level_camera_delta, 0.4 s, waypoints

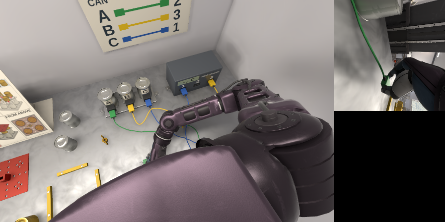R -70 632 72, -64 75 -17, 26 0 -97, 10, tips 12 22 104, 14 53 105, 6 37 55, -8 34 49, -18 34 44. Base. Head -26 65. Camera 675, 0 91 42, 100 0 0

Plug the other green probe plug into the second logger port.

R509476509500510500490t506538480i507464478m500500498r500501498l500500500 B500500500
